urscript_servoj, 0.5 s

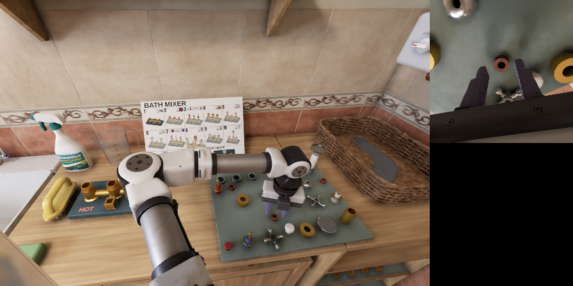R joints -65 93 92 122 89 87 107, 648 29 923, 0 0 -100, 27 -96 0, 39. Torso joints 668. Base. Head 28 37. Camera 247 41 1473, 70 37 -61, 47 -88 0
servoj([-1.1353, 1.6180, 1.6016, 2.1331, 1.5463, 1.5223, 1.8697])
rq_move(164)
set_torso([0.668])
set_base([0.000, 0.000, 0.0000])
set_head([0.4867, 0.6512])

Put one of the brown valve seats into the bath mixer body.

servoj([-1.1337, 1.5995, 1.6374, 2.1323, 1.5825, 1.5002, 1.8688])
rq_move(254)
set_base([0.000, 0.000, -0.0001])
set_head([0.4857, 0.6512])
